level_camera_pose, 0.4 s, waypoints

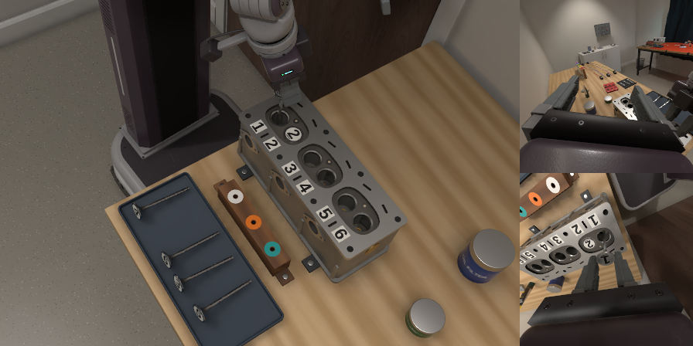R 93 742 575, 25 96 8, -31 0 95, 31. L 261 573 613, 8 7 -99, -95 32 -5, 94. Camera 927, 6 87 49, 100 -7 0
R523686394525596508469500595031 L565643403508507401405532495094

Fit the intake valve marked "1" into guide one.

R523686394526596508469500595000
